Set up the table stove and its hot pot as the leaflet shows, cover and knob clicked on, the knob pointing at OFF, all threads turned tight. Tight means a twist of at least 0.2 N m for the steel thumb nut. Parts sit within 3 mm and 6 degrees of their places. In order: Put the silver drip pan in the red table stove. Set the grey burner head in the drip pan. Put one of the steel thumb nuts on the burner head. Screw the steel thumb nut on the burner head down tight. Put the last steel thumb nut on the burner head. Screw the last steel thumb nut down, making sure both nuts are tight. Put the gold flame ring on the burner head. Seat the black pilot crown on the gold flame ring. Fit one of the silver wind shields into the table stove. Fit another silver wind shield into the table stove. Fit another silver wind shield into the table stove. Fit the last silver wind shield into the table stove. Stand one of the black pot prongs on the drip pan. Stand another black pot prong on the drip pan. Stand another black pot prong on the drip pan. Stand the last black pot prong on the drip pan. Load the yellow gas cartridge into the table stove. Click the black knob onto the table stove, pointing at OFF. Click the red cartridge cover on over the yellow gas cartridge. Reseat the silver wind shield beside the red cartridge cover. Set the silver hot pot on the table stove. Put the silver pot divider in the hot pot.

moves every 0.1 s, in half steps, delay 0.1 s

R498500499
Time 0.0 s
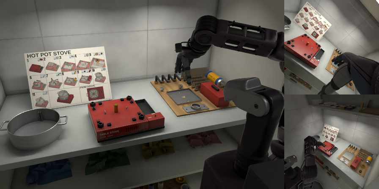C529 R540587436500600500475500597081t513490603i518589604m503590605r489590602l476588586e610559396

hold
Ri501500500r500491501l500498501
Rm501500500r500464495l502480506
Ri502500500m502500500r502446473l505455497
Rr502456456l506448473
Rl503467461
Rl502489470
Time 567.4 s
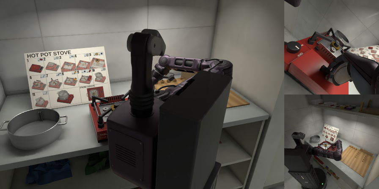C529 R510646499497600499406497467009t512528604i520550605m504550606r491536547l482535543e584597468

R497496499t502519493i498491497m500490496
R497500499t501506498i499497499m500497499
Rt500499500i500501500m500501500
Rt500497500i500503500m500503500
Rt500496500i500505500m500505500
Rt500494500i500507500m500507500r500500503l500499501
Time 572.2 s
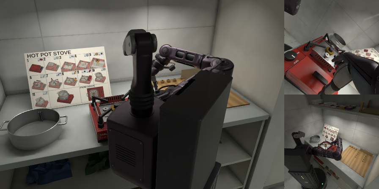C529 R510633499496600500406496467081t513490603i518589604m503590605r490590602l476588586e583595468

E564503
hold
hold
hold
hold
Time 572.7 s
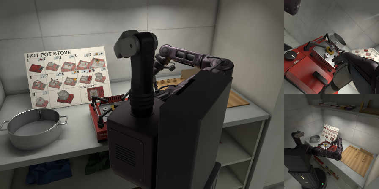C529 R510633499496600500406496467081t513490603i518589604m503590605r490590602l476588586e583595468

hold
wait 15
R482496495499498502500t500515501i500487501m500489500r500489500l500492504
R461492490499496504500t500516501i500485501m500488500r500488500l500491505
R429486482497490508500t500514501i500487500m500488500r500489500l500492504
R402480475495486511500t500511500i500489500m500488500r500489500l501491503
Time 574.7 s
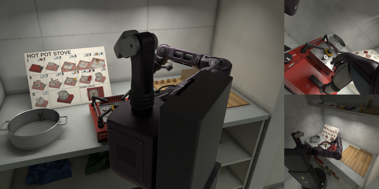C529 R503632497493600498407493464059t513504605i518574605m503578605r490579602l476580590e580597472

R383478469492484514500t500512500i500488500m500488500r500488500l501488502
R374480467491482516500t500512500i500488500m500488500r500489500l500488501
R370486465491482516500t500505500i500495500m500489500r500488500l500489500
R369490467492482514500t500503500i500496500m500495500r500495500l500497500
R370496465492482514500t500500499i500499500r500495500l500497500
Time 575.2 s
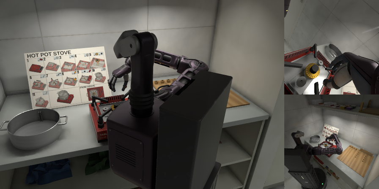C529 R471627489482598489416479451033t513516605i518562605m503561605r490562602l477563592e558608492

R370500465491482516500t500506499i500495499m500499499
R370506465491482516500t500502500i500499500m500498500
R371510468491484516500t500507499i500496499m500497499
R374518467490484515500t500499500i500501500m500501500e378538510
R372524466491482513500m501500500e376534499
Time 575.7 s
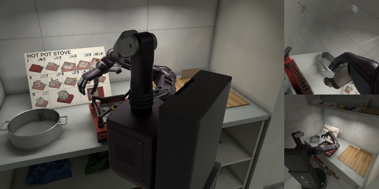C529 R438629480473593477428464441024t513522604i518558605m503560605r490560602l477562592e525621500

R375528469491484513500m500500501e379532488
R384534470491486513500e390532479
R410540476491488509500
R437544482495492507500
R469540493499496504500
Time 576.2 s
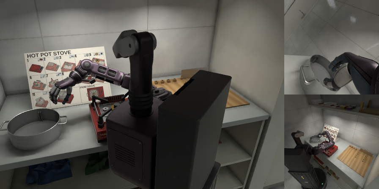C529 R411638473469589465439454435028t513519604i518559605m503560606r490560602l477562592e499629495

R490532498
R501516498
R501510498
R501504498
hold
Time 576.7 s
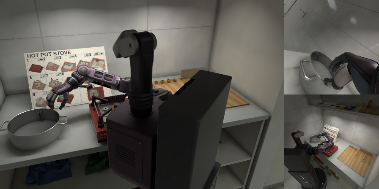C529 R410642473468588466440453435028t513519604i518559605m503560606r490560602l477562592e498631494

hold
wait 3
R503516502500498500500
R504532505
R505550503
R501498498500500500500
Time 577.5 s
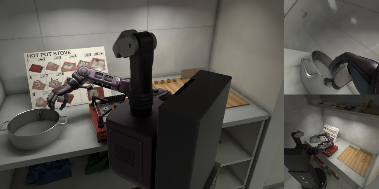C529 R410644473468588466441453434028t513519604i518559605m503560606r490560602l477562592e498632494

hold
hold
hold
hold
R497502500500500500500
Re502490504
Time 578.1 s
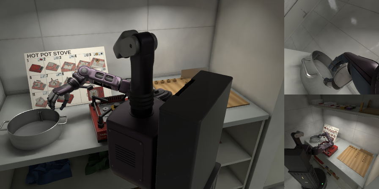C529 R410643473467588466441453434028t513519604i518559605m503560606r490560602l477562592e499632494

R498502499
Re507480507
hold
hold
hold
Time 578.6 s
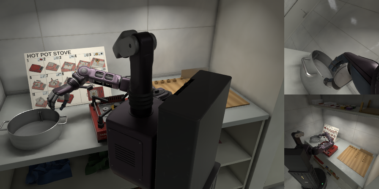C529 R410643474467588466441453434028t513519604i518559605m503560606r490560602l477562592e499629495

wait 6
R502498497
hold
hold
hold
R501500496e505492503
Re509472509
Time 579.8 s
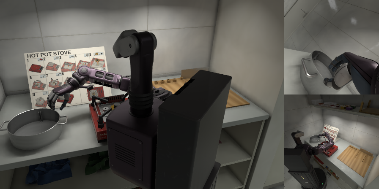C529 R410643473467588466441453434028t513519604i518559605m503560606r490560602l477562592e500628495

Re509458511
Re506460509
Re507460507
Re505456506
Re499458504
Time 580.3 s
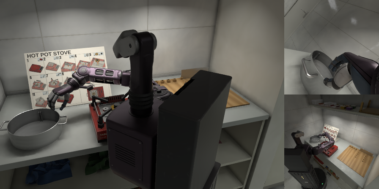C529 R410643473467588466441453434028t513519604i518559605m503560606r490560602l477562592e501617498

Re500460503
Re500464503
hold
R501498498
hold
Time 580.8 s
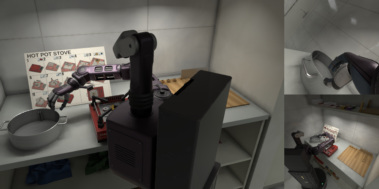C529 R410643473467588466441453434028t513519604i518559605m503560606r490560602l477562592e501611498

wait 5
Rt500499501i500502501
Rt500493502i500509502m500505501r500496498l500498500
Rt500483502i501518502m501515502r501481487l502487496
Rt500478500i502525499m502521501r502473469l505473483
Rt500478497i502518498m502521499r502480461l506473468
Ri501512497m501517498r501492468l501485467
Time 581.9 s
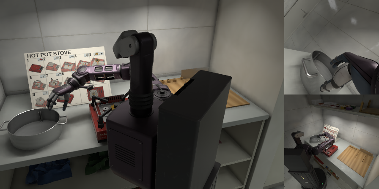C529 R410643473467588466441453434067t513500606i519582606m504576607r491536581l482541582e501611498

Rl501497476
Rl501500491
Rr500501497l501500495
R501488498t500516501i500488501m500488499
R504470498t500517501i500488501
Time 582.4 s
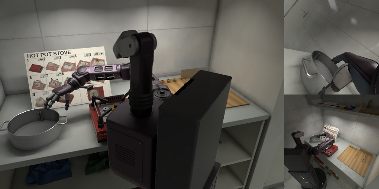C529 R410643473467588466441453434081t513490603i520589604m505589606r492534556l482532552e501611498

R527454500502504497500t500515501i500488500m500489500e533494509
R569448507506512495500t500512500i500490500m500488500
R606450513510516490500t500514500i500488500m500488500
R625454517511520488500t500514500i500488500m500488500
R631464516509520487500t500511500i500489500m500488500
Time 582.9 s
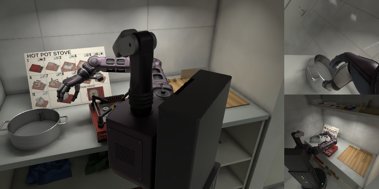C529 R426632476469591473433459438041t513515605i520568606m505568605r492534555l482532550e515606500

R633472516510520485500t500505500i500488500m500488500
R635480517509520484500t500503500i500495500m500495500
R635488517509522484500t500503500i500495500m500495500
R638496519508522481500t500505499i500497499m500498499
R638502519508520481500t500502500i500498500m500497500
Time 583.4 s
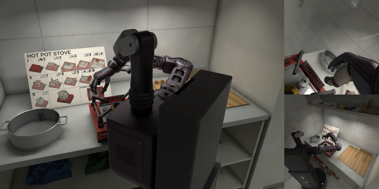C529 R461626481476596487418473450020t513524605i520556606m505556605r492534555l482532550e549606496

R634510518507520483500t501508498i500495499m500496499l500500499e598544437
R629520518507520483500t500499500i500501500m500501500l500501500e590544434
R614530515504518483500i500501500m500500501e580526432
R587538512502514487500m500501501e567502437
R554538506501508491500e546488452
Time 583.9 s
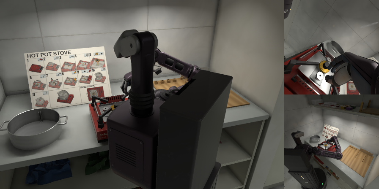C529 R495632487488599496407488465016t513525604i520554605m505554606r492534555l482533550e578615476

R525536503e524492473
R504524501l500499500e507492490
hold
R498502499501500498500
hold
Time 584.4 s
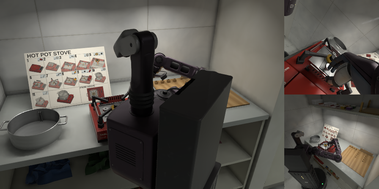C529 R499638487490599497406490466017t513525604i520554605m505554606r492534555l482533550e582613472

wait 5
R496500499
R494500501
R494500501
hold
hold
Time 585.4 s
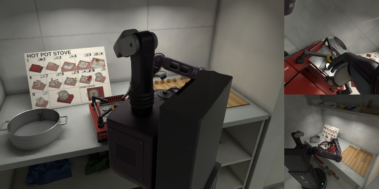C529 R498638487491600497406490467017t512525604i520554605m505554606r492534555l482532550e581613473

hold
R498514499
R498528499
R498532499
R498528499
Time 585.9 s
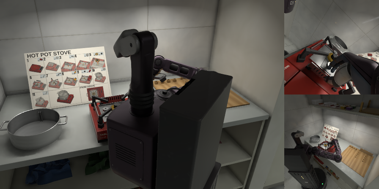C529 R498641487491600497406490467017t512525604i520554605m505554606r492534555l482532550e582613472

R498516499
hold
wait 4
Rt500504500i500496500m500494500
R500500497
Rt500504500i500495500m500494499
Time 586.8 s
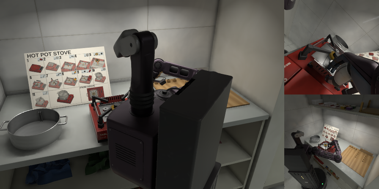C529 R498644487491600497406490467011t513527604i520552605m505550606r492534555l482532550e582613472

Rt500504500i500495500m500494499
Ri500495500m500495500
R498500499498500499500t500504500i500495500m500496500
Rt500504500i500495500m500496500
Rt500501499i500499499m500499499
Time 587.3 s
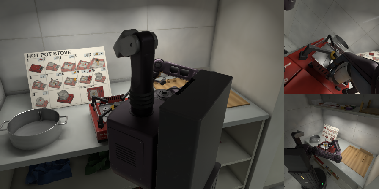C529 R498644487491600496406490467002t513531605i520545606m505544606r492534555l482532550e582613472

Rt501506498i499498499m500497498r500500499l500501499
Rt501509496i499498498m500496497r500500498l501500498
Rt501508497m500496498
Ri500497499r500500498l501500498
Rm499495498r500500498l501500498
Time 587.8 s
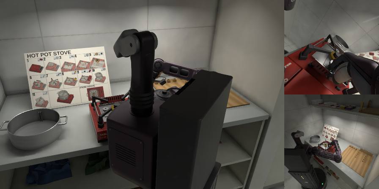C529 R498644487491600496406490467000t513532604i519545605m506544605r492534553l482533548e582613472

Rr500500498
Rr500500498l500500498
hold
Ri499498499r500500498l500500498
hold
Rr500500498l500501498
hold
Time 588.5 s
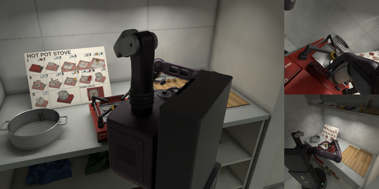C529 R498644487491600496406490467000t513532604i520544605m505544605r492534549l482533544e582613472

hold
R496500499r500501499l500501499
R494500498
hold
hold
Rr499501499
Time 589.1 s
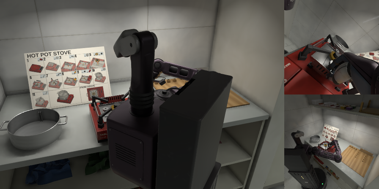C529 R498644487491600496406490467000t513532604i520544605m505544605r491536547l482535543e582613472

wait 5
Rt500504499i500499500m500498499
Rt499500500i500499500m500499500
Rt500498500i500502500m500502500
Rt500496500i500504500m500504500
Rt500494500i500508500m500509500r500500501l500500501
Rr501497503l501498502
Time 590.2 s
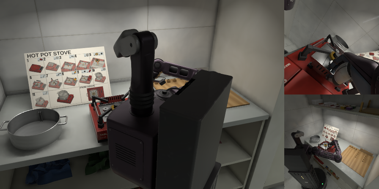C529 R498644487491600496406490467005t512529604i520547605m505547605r491536547l482535543e582613472

Rt500498500r500499505l500499504
Rr500499503l500499503
Rr500500502
Rr500501503l500500501
Rr500501503l501500501
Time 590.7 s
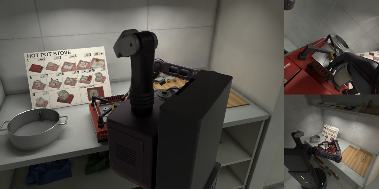C529 R498644487491600496406490467014t512526604i520553605m505553605r492534552l482533547e582613472

Rt500500501l501500501
Rl500500501
Rr500499501l500500501
Rl500500501
R498492499l500500501
R498480499r500500501l500500501
R498464499
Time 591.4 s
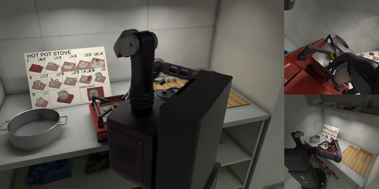C529 R498643487491600496406490467015t512526605i520553605m505553605r492534555l482533549e582613472

R498450499
R498450499l501500501
R497460498
R498476499
R498490499e502490501
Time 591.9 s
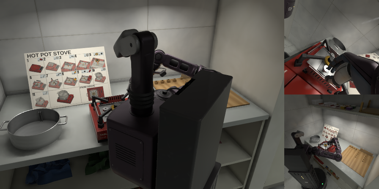C529 R498633487491600496406490467015t512526605i520553605m505553605r492534556l482533550e580612474

hold
hold
hold
Rt500499500i500502501
Rt500491501i500511502m501506501r500499504l500499501
Rt500479501i500524502m500518502r500500519l501498511
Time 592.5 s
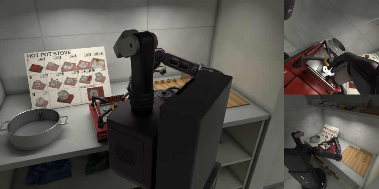C529 R498632487491600496406490467019t512524605i520556606m505554606r492534557l482533550e580611474

Rt500469499i498528500m499529501r498519541l499508531
Rt500472497i498525497m498529499r497547542l494534539
Rm498520498r497549527l493554524
Rr500535506l493546505
Rr501517498l499523495
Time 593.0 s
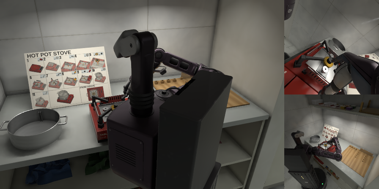C529 R498632487491600496406490467081t512491603i518588605m503589606r489580604l476579590e580611474

Rr501510498l501509496
Rl501504498
hold
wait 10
R494498498t500501501i500499501m500499500r500499500l500499501
R481496496500502503500t500517502i500488501m500488500r500488500l500491505
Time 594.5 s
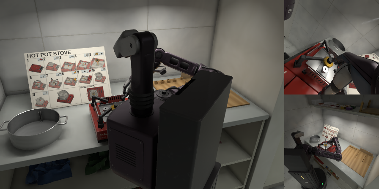C529 R498632487491600496406490467081t512490603i518588605m503590606r490590602l476587586e580611474

R460494494499506504500
R427488493498512506500i500488500m500489500r500489500l501492504
R394484487498516510500t500509499i500490499m500489499r500489500l501491502
R375484480498520513500t500510500i500490500m500488500r500488500l500490501
R368486473498522513500t500512500i500488500m500488500r500488500l500488500
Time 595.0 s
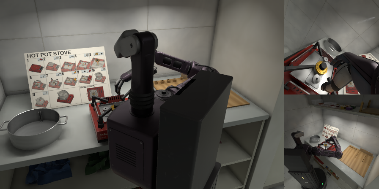C529 R481629485485599496404485475050t512509605i518570605m503573605r490573602l477574592e569608485

R368490461498522516500t500504500i500495500m500489500r500489500l500492499
R372496452498522516500t500503500i500494500m500495500r500495500l500498499
R375500441500522517500i500498500m500500499r500496500l500497500
R378506434500524517500t501506499i500496500m500500499
R382514424500524517500t500501500i500499500m500499500e366504530
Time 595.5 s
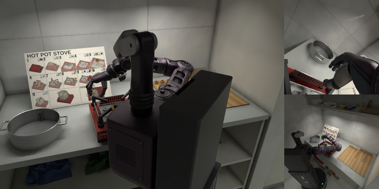C529 R447628474473596499404473495032t512517605i518561605m503562605r490561602l477564592e539609499

R388522419502526518500t501505499i500497499m500496500
R399528417503526520500t500501500i500499500m500501501
R412532416502526518500t499500500i500501500m500499500
R429532423502524518500t500498500i500501500e370524477
R447530436502520514500i500501500e395504472
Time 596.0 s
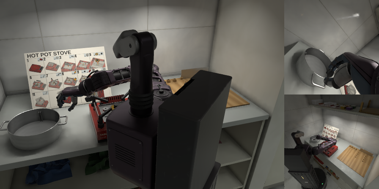C529 R423634456461592506409460513027t513520604i518559605m503561605r490560602l477562592e508613499

R466522454503512510500e428496477
R482514470503508507500e455496483
R493506485e478496489
hold
hold
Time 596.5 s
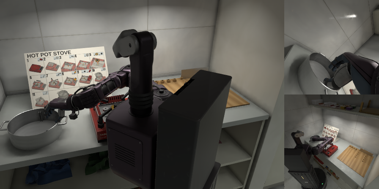C529 R414639446454588512415453522029t513519604i518560605m503560605r490560602l477562592e490613494

hold
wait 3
R502500497
hold
hold
hold
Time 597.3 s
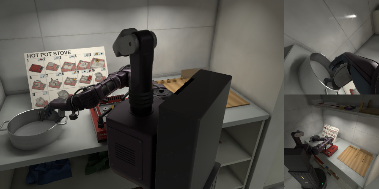C529 R415639446454588512415453522029t513519604i518560605m503560605r490560602l477562592e490613494

Re500476503
R500498497e497450498
Re496434495
Re497432493
R501500498e499434492
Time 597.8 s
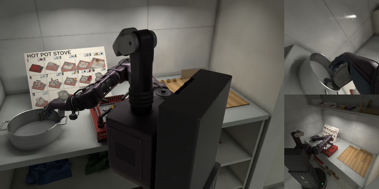C529 R414639446454588512415453522029t513519604i518560605m503560605r490560602l477562592e490605494

Re494428484
Re494432481
hold
hold
hold
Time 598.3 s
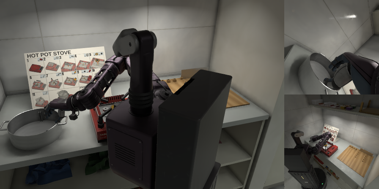C529 R415639446454588512415453522029t513519604i518560605m503560605r490560602l477562592e489589490

hold
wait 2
R500512500
R500526500e493514500
R500538500500498500500
R498546499
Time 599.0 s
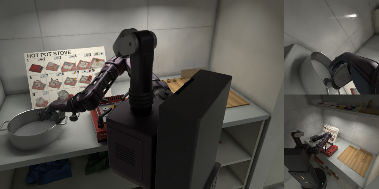C529 R415642446454588512415453522029t513519604i518560605m503560605r490560602l477562592e488591491

R498550499
R501548498
R501538498e491524499
R500526497
R500512497
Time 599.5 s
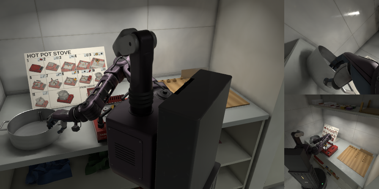C529 R414653447454588512414453521029t513519604i518560605m503560605r490560602l477562592e486600491

hold
hold
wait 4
Rt500504500i500495500m500495500r500495500l500495500
hold
Rt500504500i500495500r500494500l500495500
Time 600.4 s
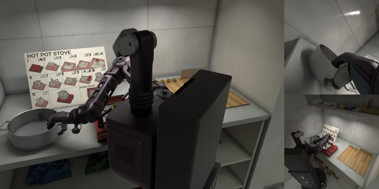C529 R414655447454588512414453521025t513520604i518557605m503558605r490558602l477560592e485600491

Rt500504500i500495500m500495500r500494500l500495500
Ri500495500m500495500r500494500l500495500
Rt500503500i500495500m500495500r500494500l500495500
Rt500503500i500495500m500495500r500494500l500501500
Rt500504500i500495500m500495500r500494500l500501500
